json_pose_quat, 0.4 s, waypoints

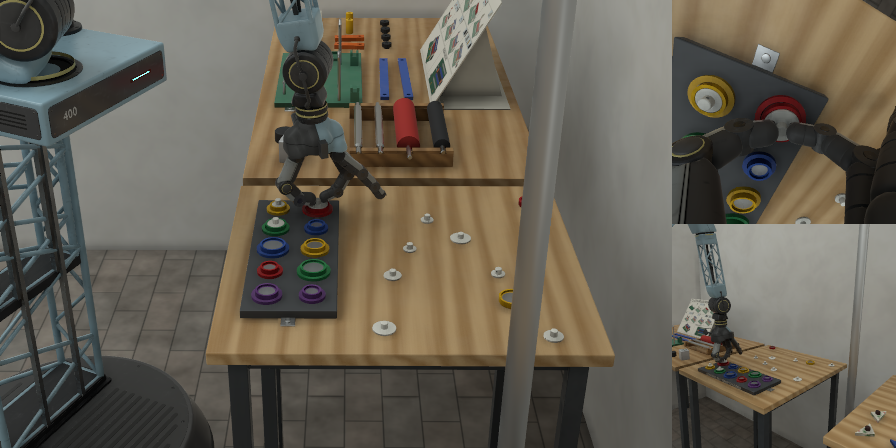R 513 224 37, 4 4 -100, 70 71 6, 7, tips 0 -18 158, 30 117 164, 0 12 160, -30 115 164. Camera 1299 -1281 934, -39 78 -49, 90 44 0
{"arm": {"position": [0.513, 0.224, 0.037], "rotation": [0.011, 0.378, 0.925, 0.029], "gripper": 0.007, "thumb": [0.000, -0.018, 0.158], "index": [0.030, 0.117, 0.164], "middle": [0.000, 0.012, 0.160], "ring": [-0.030, 0.115, 0.164]}}

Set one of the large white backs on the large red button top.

{"arm": {"position": [0.512, 0.224, 0.036], "gripper": 0.006, "index": [0.030, 0.118, 0.163]}}
